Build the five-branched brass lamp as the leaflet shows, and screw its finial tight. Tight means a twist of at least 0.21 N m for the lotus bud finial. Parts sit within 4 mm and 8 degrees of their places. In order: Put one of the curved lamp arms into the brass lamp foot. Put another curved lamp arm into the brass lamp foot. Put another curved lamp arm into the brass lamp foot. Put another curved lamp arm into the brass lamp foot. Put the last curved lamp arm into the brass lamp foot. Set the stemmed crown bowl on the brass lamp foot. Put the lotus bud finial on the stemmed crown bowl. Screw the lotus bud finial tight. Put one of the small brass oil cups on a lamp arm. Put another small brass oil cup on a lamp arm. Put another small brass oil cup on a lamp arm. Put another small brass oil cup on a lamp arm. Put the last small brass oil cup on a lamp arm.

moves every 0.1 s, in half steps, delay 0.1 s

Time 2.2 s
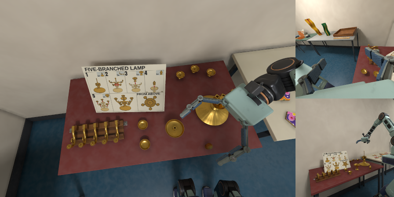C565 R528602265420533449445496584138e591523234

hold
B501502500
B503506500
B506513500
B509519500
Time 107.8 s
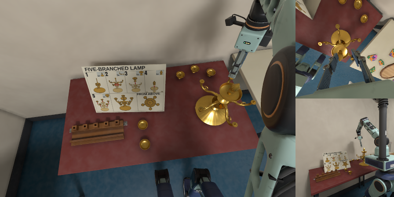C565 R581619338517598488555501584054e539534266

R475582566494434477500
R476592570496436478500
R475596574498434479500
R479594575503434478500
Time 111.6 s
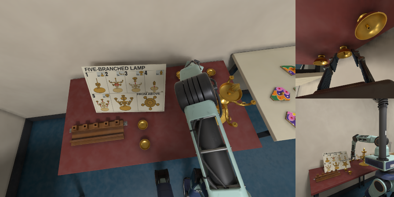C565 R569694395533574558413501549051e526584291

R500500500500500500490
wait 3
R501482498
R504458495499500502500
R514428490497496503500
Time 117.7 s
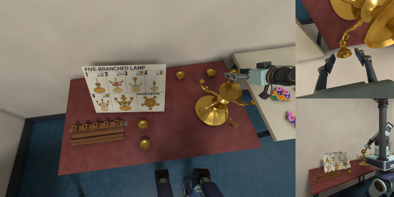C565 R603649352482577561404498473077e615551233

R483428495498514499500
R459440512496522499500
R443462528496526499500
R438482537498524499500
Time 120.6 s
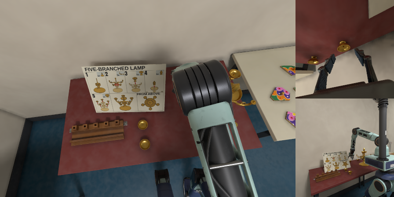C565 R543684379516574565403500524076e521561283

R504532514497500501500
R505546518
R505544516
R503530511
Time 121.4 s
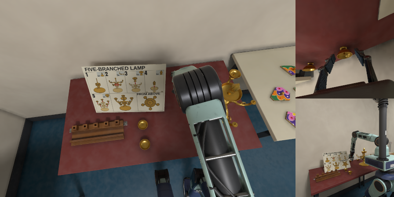C565 R544694383516575564403500524077e522571287

R500500500500500500460
R500500500500500500460
R500500500500500500460
R500500500500500500460
R500500500500500500460
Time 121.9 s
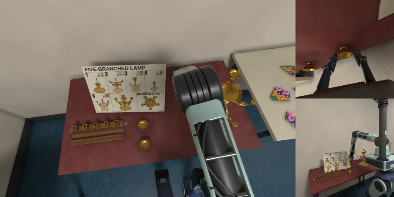C565 R544694383516575565403500524054e522571287

R500500500500500500490
R500500500500500500490
R500500500500500500490
hold
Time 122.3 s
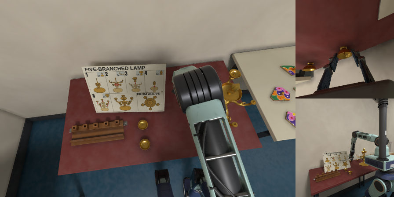C565 R544694383516575565403500524052e522571287

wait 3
R501480498
R501456496501502498500
R507424485501504498500
R509402471501506498500
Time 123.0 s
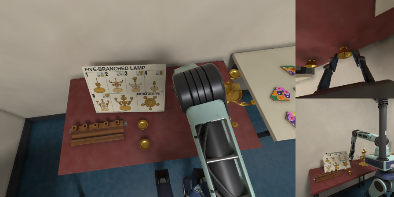C565 R544688382517574565403500525052e522568286

R517386457501508498500
R519388447499510497500
R523392440497512497500
R528392436494512498500
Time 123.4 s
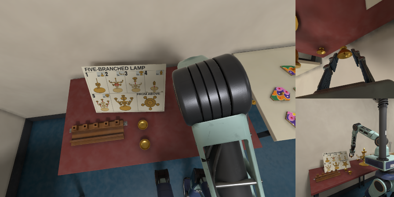C565 R548662371522574563405502532052e517544270

R535398429494508498500
R542410425494502498500
R545432424494492498500
R545456430497486497500
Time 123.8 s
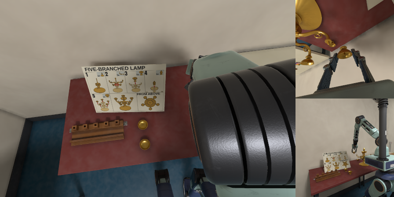C565 R557643355523576560405503532052e522527254

R537488449499486497500
R522514471498490499500
R508520488
R501514496
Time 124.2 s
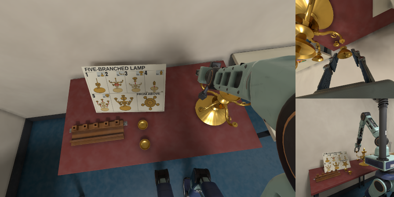C565 R562643348520576561403505525052e533522250

hold
R500502500
hold
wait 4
R500504500502500501500
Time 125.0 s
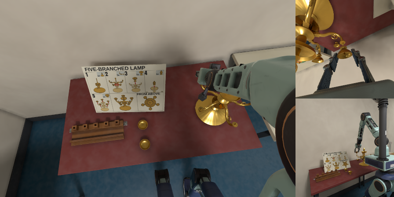C565 R562644347520577561403505525052e534523251

R498510499
R500512500502500501500
R501512498
R501512498
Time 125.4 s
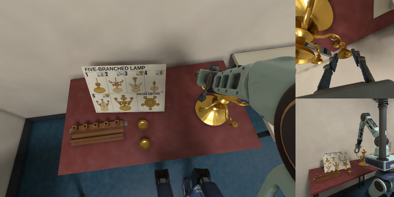C565 R562646347519576562403504525052e534523252

R500512500
R500512500
R500510500
hold
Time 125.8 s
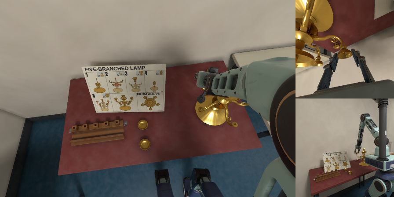C565 R562648347519576562403504525052e535524254

hold
R500500500
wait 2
R500502500
R500506500
R500508500
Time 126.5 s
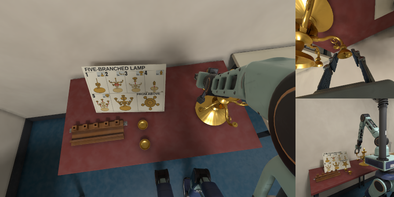C565 R562649347519576562403504525052e535525254

R500506500500500500523
hold
hold
R501500498
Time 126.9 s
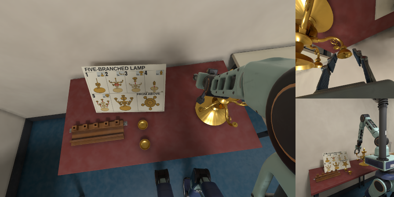C565 R562650347519576562403504525069e535525255

hold
hold
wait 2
R497486495
R499470491
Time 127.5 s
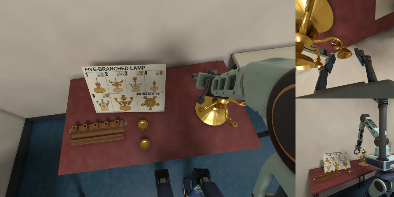C565 R562650347519576562403504525076e535525255

R503458499497506501500
R512456514492512504500
R521468540488522505500
R534486561486530506500
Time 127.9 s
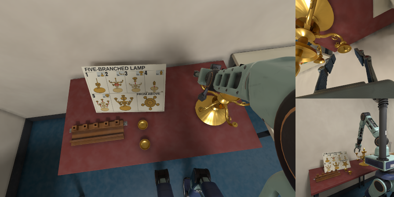C565 R563642347521578560404503529076e532522250

R536510572485532508500
R542524574487534507500e474574582
R545544571489534507500e488586586
R546560567494534506500
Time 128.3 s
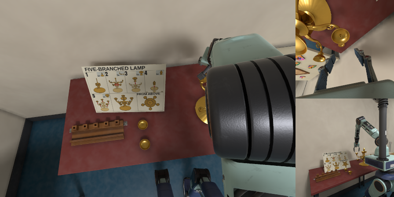C565 R570643362528585545413502550076e523535263

R546576562499534504500
R547586557501534503500
R547592550504532501500
R548594546505532497500
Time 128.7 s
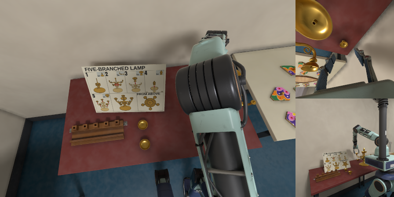C565 R580658375535588533429502571076e522558281

R544590539506528495500
R537580530508522496500
R527560521507514498500
R517540512504508499500
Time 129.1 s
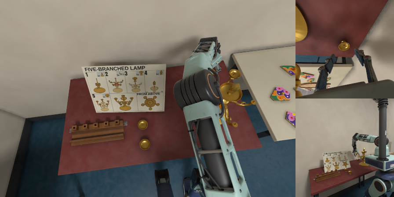C565 R589677384543586526446501584076e527583291

R510522507
R505512504
R502506501
hold
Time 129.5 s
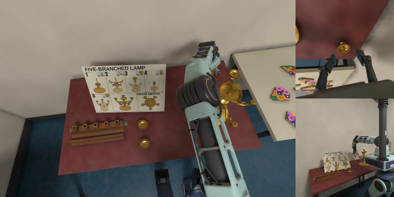C565 R591684386544586526449500586076e530590293

hold
hold
hold
R506516502
R509532505
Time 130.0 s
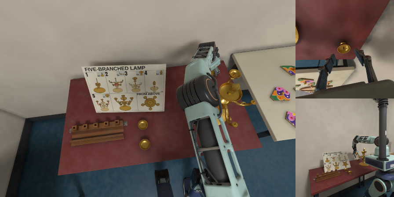C565 R591684386544586526449500586076e529590293

R513546506
R513544506501498498500
R510532503
R503514503
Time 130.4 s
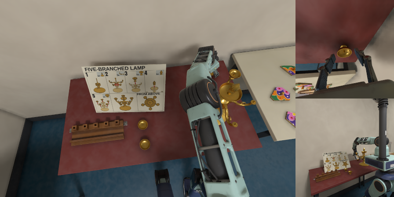C565 R594692387544586526449500586076e533597294

hold
hold
R500500500500500500460
R500500500500500500460
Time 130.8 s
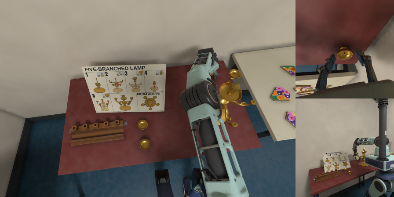C565 R594694387545585527448500586076e534599294

R500500500500500500460
R500500500500500500460
R500500500500500500460
R500500500500500500490
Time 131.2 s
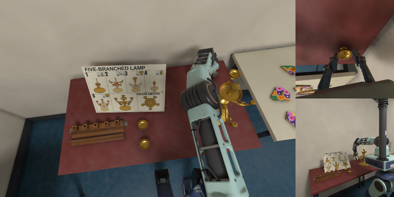C565 R594694387545585527448500586053e534599294

R500500500500500500490
R500500500500500500490
hold
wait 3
R500480500
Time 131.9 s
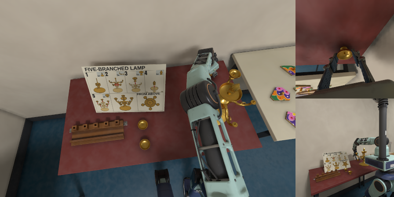C565 R594694387545585527448500586052e534599294

R500456500
R505422497
R511396493501498498500
R519382485501496498500
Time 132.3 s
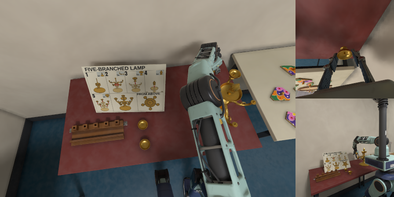C565 R595682387545585527448500585052e532591293

R528378477501496498500
R537386468501494498500e496406472
R543390457501492496500
R548400441501492496500
